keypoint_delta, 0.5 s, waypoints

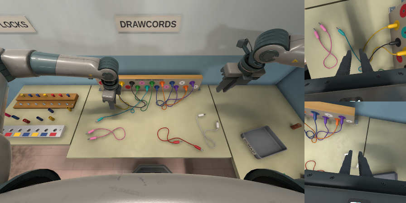R 332 457 376, 0 98 21, 100 0 0, 20. L -215 571 361, -20 98 1, 4 0 100, 26. Base. Head 0 56. Camera 663, 0 83 56, 100 0 0

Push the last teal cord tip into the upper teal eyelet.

R499500500502500499502499499 L411545472478501461535501478 B500500500
